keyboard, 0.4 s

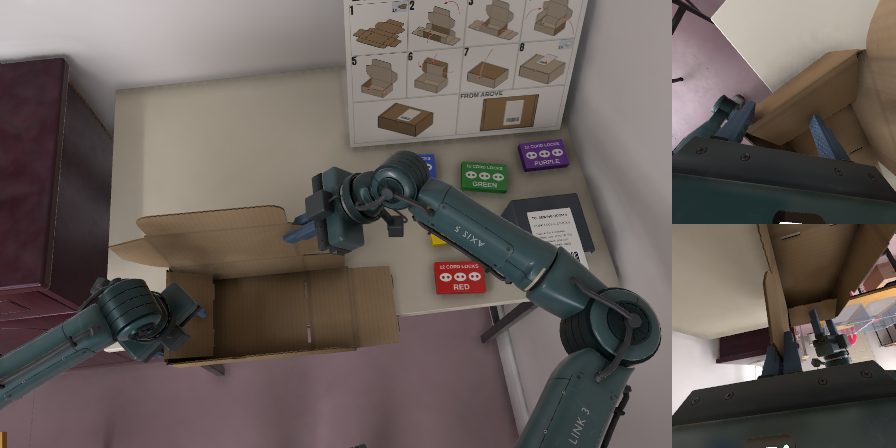R -74 754 299, -71 70 -7, 10 1 -99, 2. L -262 863 175, 1 100 7, 69 -6 72, 77. Base. Camera 1709, -1 92 38, 100 1 0

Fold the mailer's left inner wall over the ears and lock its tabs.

R> x2 L> a1 f2 w17 i7 e19 j3 x15
